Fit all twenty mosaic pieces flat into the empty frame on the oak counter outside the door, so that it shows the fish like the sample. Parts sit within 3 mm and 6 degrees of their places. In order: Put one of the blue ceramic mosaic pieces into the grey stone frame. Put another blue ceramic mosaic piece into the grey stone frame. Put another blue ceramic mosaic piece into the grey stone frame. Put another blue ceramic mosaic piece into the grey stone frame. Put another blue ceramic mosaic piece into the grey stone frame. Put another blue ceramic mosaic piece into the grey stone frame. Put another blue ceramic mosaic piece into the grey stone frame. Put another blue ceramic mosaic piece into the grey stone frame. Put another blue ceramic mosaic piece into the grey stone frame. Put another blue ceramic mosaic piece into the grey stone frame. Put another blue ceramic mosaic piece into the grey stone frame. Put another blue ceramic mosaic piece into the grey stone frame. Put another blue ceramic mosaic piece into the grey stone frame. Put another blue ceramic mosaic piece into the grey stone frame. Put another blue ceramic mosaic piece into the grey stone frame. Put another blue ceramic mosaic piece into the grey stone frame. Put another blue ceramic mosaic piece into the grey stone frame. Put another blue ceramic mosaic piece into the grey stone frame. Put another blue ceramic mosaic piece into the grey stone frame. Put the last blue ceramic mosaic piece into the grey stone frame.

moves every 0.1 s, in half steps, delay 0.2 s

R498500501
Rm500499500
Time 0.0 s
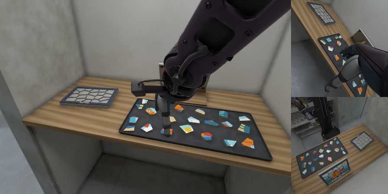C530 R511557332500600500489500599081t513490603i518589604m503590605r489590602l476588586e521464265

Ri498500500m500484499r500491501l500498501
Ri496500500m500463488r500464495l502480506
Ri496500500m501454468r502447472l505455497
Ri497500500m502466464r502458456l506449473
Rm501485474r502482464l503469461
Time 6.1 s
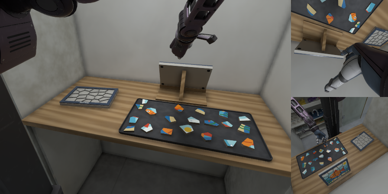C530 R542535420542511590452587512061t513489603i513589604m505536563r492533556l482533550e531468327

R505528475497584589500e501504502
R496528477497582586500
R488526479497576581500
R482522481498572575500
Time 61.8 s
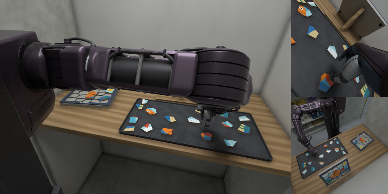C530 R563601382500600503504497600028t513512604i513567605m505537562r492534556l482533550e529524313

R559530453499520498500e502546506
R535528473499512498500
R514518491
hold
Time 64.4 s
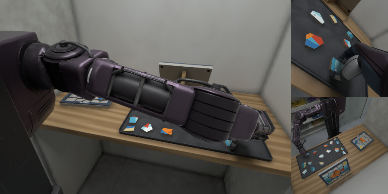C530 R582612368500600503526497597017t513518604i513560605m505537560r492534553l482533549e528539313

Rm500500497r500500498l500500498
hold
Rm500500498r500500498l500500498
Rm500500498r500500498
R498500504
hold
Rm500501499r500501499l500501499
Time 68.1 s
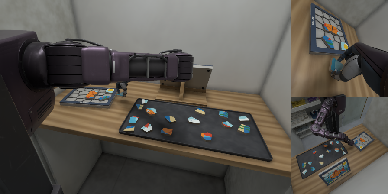C530 R469601443498600501429498571018t513518604i513559605m505538552r491535547l482535543e526540376

R371498549503470500500
R371498546501470502500
R371498546501470502500e398514578
R371498543500470500500e387506574
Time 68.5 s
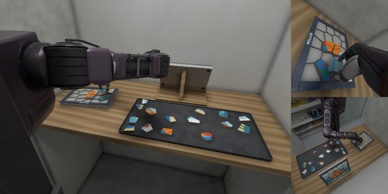C530 R444601454498600501416498554018t513518604i513559605m505538552r491535547l482535543e511545396

R370498541502470499500
R376502536503472500500
R385508534503474500500
R408518525503480500500
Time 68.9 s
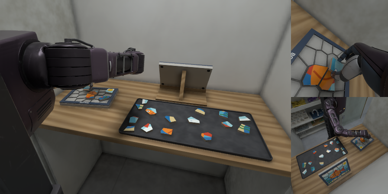C530 R415601464498600499405498532018t513518604i513559605m505538552r491535547l482535543e488548411

R438524516501488502500
R470524507500494500500
hold
hold
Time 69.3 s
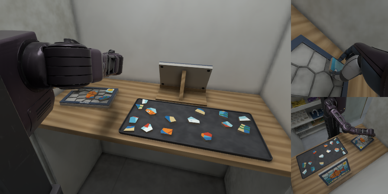C530 R398605469497600499402497520018t513518604i513559605m505538552r491535547l482535543e466551416

hold
R500500497503500500500
hold
hold
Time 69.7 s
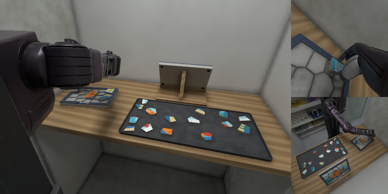C530 R398606469497600499402498519018t513518604i513559605m505538552r491535547l482535543e463552416

R499502496503500500500
R499506496
R499512496
R499512498t501505499i500495499
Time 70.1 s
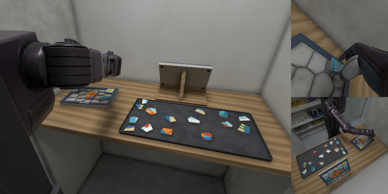C530 R398606469497600501402497519018t513518604i513559605m505538552r491535547l482535543e464552416

Rt500501500i500499500
Rt500498500i500502500
Rt500496500i501504500
Rt500496500
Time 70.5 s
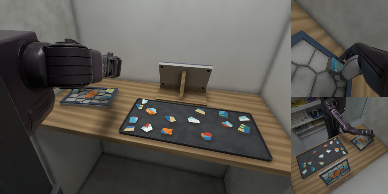C530 R398608469497600501402497519019t513517604i512560606m505538552r491535547l482535543e464553416

Rt500498500i500503500m500500501r500500501l500500501
Rm500499505r500498502l500500502
R497500497r500499505l500499502
Rm500500505r500500504l501498504
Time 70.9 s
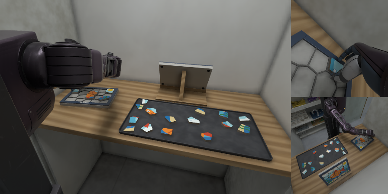C530 R398608468497600501402497519025t513514604i513564606m505537553r491535548l482535543e464553416

Rm500500505r500500503l500499503
Rm500500504r500500502l500500503
Rm500500503r500500502
hold
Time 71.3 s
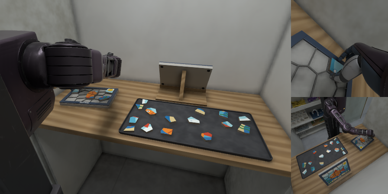C530 R398608468497600501402497519024t513514604i513565606m505537559r491534552l482533547e464553416

Rr500500502l501500501
hold
R500498497
Rl500499501
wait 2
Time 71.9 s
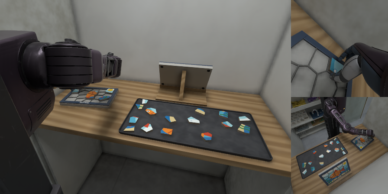C530 R398608468497600501402497519024t513514604i513565606m505537562r491534555l482533549e464553416

R497480497
R502462496500502500500t500497500i500503500
R522454486500506500500e548472501
R548458473500512500500e580468496
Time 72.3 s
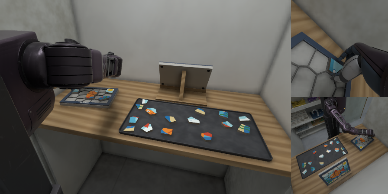C530 R398606468497600501402497519025t513514604i513565606m505537562r491534556l482532550e464553416

R579472457500520500500
R603488445500526500500
R613498439497528500500
R616502436497528500500
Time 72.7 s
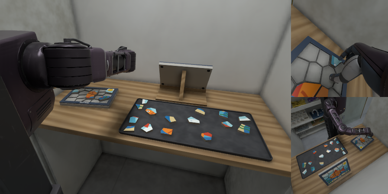C530 R407599464497600502404497527028t513511604i513568606m505537562r491534556l482532550e479547414

R616502436497528500500
R615500437497528500500
R617500438499530498500
R616500439499528498500
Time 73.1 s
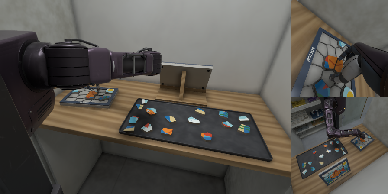C530 R433599450498600502412497547029t513511604i513568606m505537562r491534556l482532550e504545402

R609500443499526498500e575474406
R594500450497524500500
R566500463500518500500
R539500478500510500500
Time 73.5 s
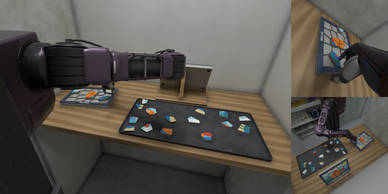C530 R455599439498600502423497563029t513511604i513568606m505537562r491534556l482532550e522542383

R515500490
R503500497
hold
hold
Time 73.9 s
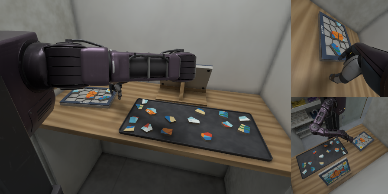C530 R463599435498600502427497568029t513511604i513568606m505537562r491534556l482532550e527539374

hold
B496501500
B484504500
B469509501
B460511501
B462511501
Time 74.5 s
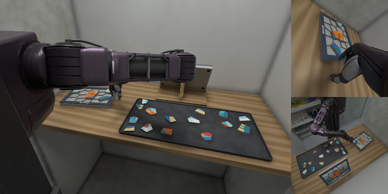C530 R463600433498600502427498568029t513511604i513568606m505537562r491534556l482532550e527539371

B474507500
hold
R502508512497500500500
R501506510
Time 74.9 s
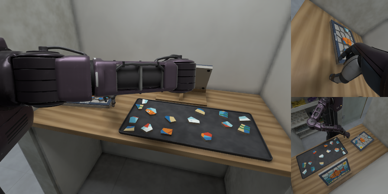C530 R458598416498600503427497568029t513511604i513568606m505537562r491534556l482532550e523539357

hold
hold
hold
hold
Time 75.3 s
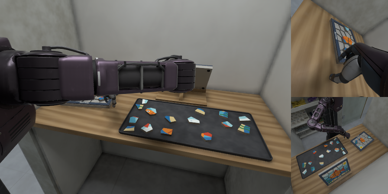C530 R459599418498600501427498568029t513511604i513568606m505537562r491534556l482532550e523539357

hold
R521500488500512500500
R546500474500524500500
R581502456500540500500
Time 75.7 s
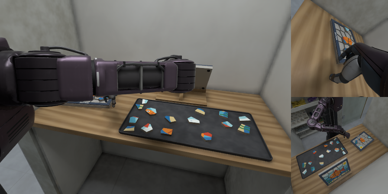C530 R458599418498600502427498568029t513511604i513568606m505537562r491534556l482532550e523539357

R601502446500552500500
R612502440500558500500
R613502439500558500500
R613504439499558498500
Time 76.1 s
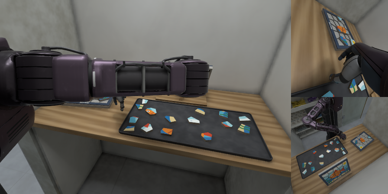C530 R470599412499600502442498581029t513511604i513568606m505537562r491534556l482532550e528535343

R615504440499560498500
R613508442500560500500e496466417
R613514442500558500500e492474426
R606524445500554500500e491490440
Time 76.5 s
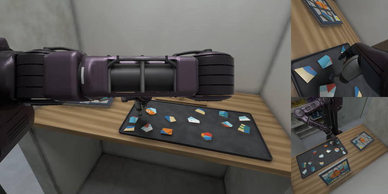C530 R493600400500600502479498598029t513511604i513568606m505537562r491534556l482532550e530526323

R592528451499548498500
R565532466499536498500
R539530481499522498500
R516520494
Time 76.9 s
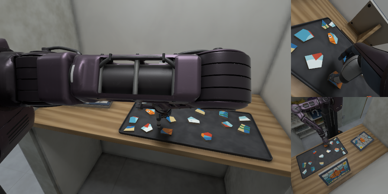C530 R515604388500600503517497598029t513511604i513568606m505537562r491534556l482532550e528523310

R504508499
hold
R497498500500500500500
hold
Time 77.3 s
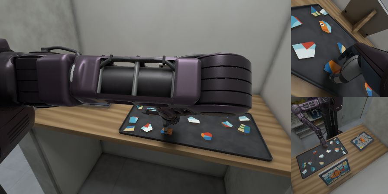C530 R523609385501600502531498595029t513511604i513568606m505537562r491534556l482532550e528524310

hold
hold
R497500503
R498500504
hold
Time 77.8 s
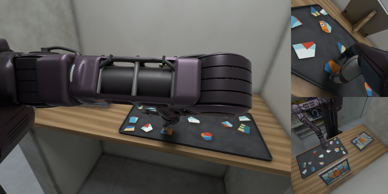C530 R523608384501600502531498595029t513511604i513568606m505537562r491534556l482532550e528524309

hold
hold
R497508500
R497516500500502500500
R497520500
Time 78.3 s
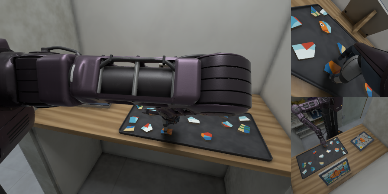C530 R523608385501600502531498595029t513511604i513568606m505537562r491534556l482532550e528524310

R499518498
R497510500
hold
hold
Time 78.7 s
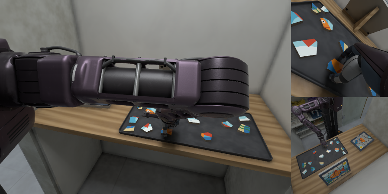C530 R523612385500600502531498595029t513511604i513568606m505537562r491534556l482532550e529526311

R498500501t500506500i500495500
hold
Ri500495500
Rt500504500i500494500
Rt500504500i500494500
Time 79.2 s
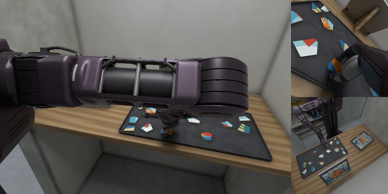C530 R523612385500600502531498595023t513515604i513564606m505537562r491534556l482532550e529526312

Rt499500500i500498500
Rt500505499i500494498r500500499l500500499
Rt501509498i501490497m500500497r500500497l501500498
Rt501511498i501490498
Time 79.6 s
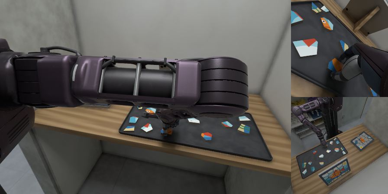C530 R523612385500600502531498595020t513517605i513561606m505537562r491534556l482532550e529526312

Rt501512498i501490498l501501498
Rm500500497r500500498l501500498
Rt501511498r500500498
Ri502489498m500500497r500500498l500500498
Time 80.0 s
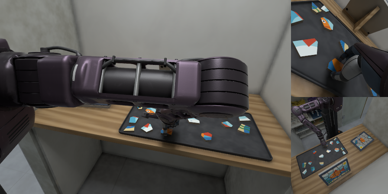C530 R523613385500600502531498595018t513518604i512560605m506537559r491534553l483533548e529526312

hold
R497490500m500500498r500500498l500500498
R497472500
R488458510500498500500m500500498r500501498l500501498
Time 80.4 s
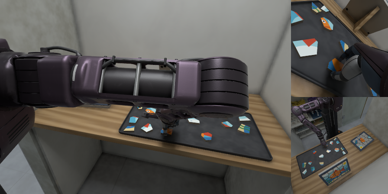C530 R523613385500600502531498595018t513518604i513560605m506537556r492534551l482533546e529526312

R468454527500496500500
R440460553500494500500
R414466575499490498500m500501499r500501499l500501499
R399476588499488498500
